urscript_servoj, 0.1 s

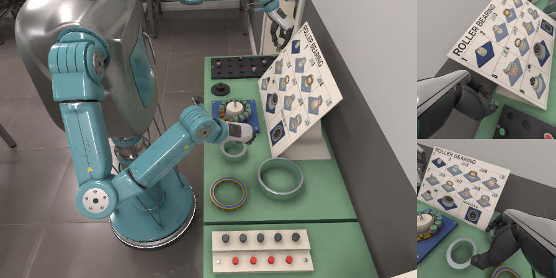R joints 6 42 -5 130 47 -72 41, 419 -225 976, 0 43 -91, 100 0 0, 42, tips 15 7 124, 15 86 125, 7 44 74. L joints 64 38 -49 72 67 -64 -11, 622 255 997, 1 0 -100, -84 54 -1, 4, tips 14 -33 124, 18 -59 125, 6 -44 65. Torso joints 364. Base. Camera 357 -808 1637, -3 67 -75, 100 0 -4
servoj([0.1104, 0.7412, -0.0918, 2.2606, 0.8122, -1.2631, 0.7102]) # right
rq_move(142) # right
set_thumb([0.015, 0.007, 0.124]) # right
set_index([0.015, 0.086, 0.125]) # right
set_middle([0.007, 0.044, 0.074]) # right
servoj([1.1207, 0.6611, -0.8542, 1.2651, 1.1668, -1.1193, -0.1898]) # left
rq_move(246) # left
set_thumb([0.014, -0.033, 0.124]) # left
set_index([0.018, -0.059, 0.125]) # left
set_middle([0.006, -0.044, 0.065]) # left
set_torso([0.364])
set_base([0.000, 0.000, 0.0000])

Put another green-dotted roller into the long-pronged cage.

servoj([0.1096, 0.7408, -0.0923, 2.2597, 0.8112, -1.2621, 0.7095]) # right
rq_move(143) # right
servoj([1.1088, 0.6987, -0.8706, 1.4943, 1.1110, -1.1868, 0.0119]) # left
rq_move(255) # left
set_thumb([0.020, -0.056, 0.114]) # left
set_index([0.020, -0.036, 0.115]) # left
set_middle([0.006, -0.044, 0.063]) # left
set_base([0.000, 0.000, 0.0001])
